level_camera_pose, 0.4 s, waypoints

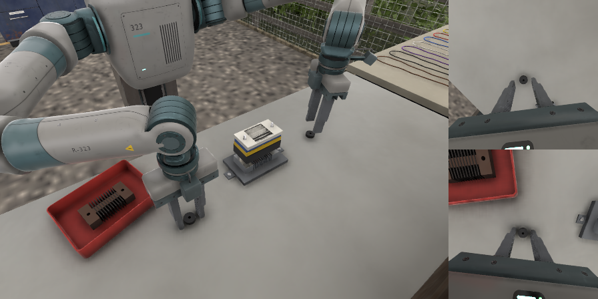R -81 495 295, -1 100 0, 83 0 56, 40. L 258 458 579, 0 100 0, 13 0 -99, 45. Base. Camera 512, -1 70 72, 100 1 0
R480624324499600500583500556040 L564615395500600500513500401045 B500500500

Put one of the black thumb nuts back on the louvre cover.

R480624324500600500583500556013 L564614395
